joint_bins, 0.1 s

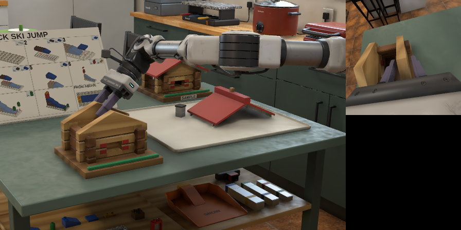R joints -62 95 100 80 129 84 -97, 833 386 114, 20 68 -70, 96 -28 0, 40. Torso joints 637. Base. Camera -302 1371 545, 63 -72 -28, -75 -66 2

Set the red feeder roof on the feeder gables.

128 129 127 128 127 128 128 93 128 128 128 128
